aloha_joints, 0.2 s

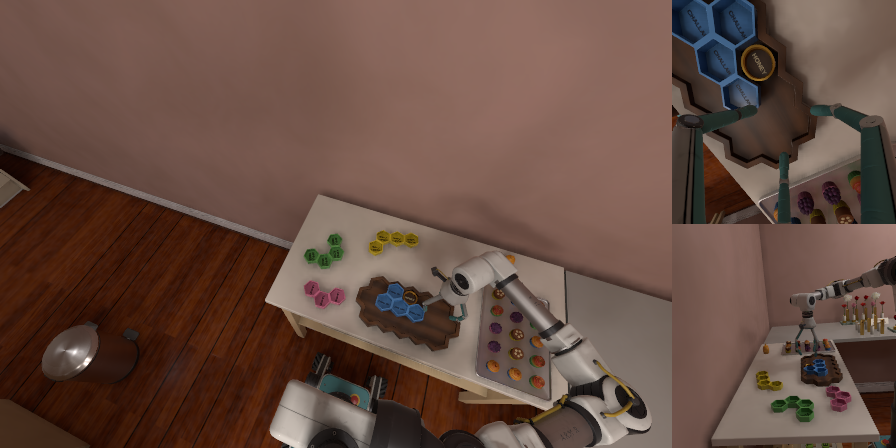R joints 67 57 -76 108 -104 88 -72, 451 -220 64, 0 0 -100, 53 -85 0, 88, tips 0 -50 199, 43 25 199, -43 25 199. Torso joints 378. Base. Camera 60 14 1088, 48 19 -85, 35 -94 -1
[1.175, 0.992, -1.323, 1.881, -1.822, 1.544, -1.260, 0.50, 0.000, -0.050, 0.199, 0.043, 0.025, 0.199, -0.043, 0.025, 0.199, 0.378, 0.000, 0.000, 0.000]

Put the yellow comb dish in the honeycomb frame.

[1.198, 0.883, -1.332, 1.790, -1.832, 1.561, -1.337, 0.50, 0.000, -0.051, 0.199, 0.043, 0.025, 0.199, -0.043, 0.026, 0.199, 0.378, 0.000, 0.000, 0.000]
